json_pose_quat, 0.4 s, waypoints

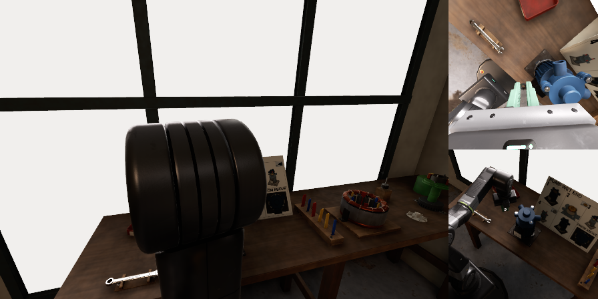R 439 43 1000, 0 1 -100, 85 -53 0, 12. Base. Camera -77 -9 1350, 95 -9 -30, -10 -100 0
{"arm": {"position": [0.439, 0.043, 1.000], "rotation": [0.002, -0.876, -0.483, -0.003], "gripper": 0.012}, "base": [0.000, 0.000, 0.000]}

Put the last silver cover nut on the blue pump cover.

{"arm": {"position": [0.470, -0.046, 1.042], "rotation": [-0.001, -0.642, -0.766, 0.001], "gripper": 0.000}}
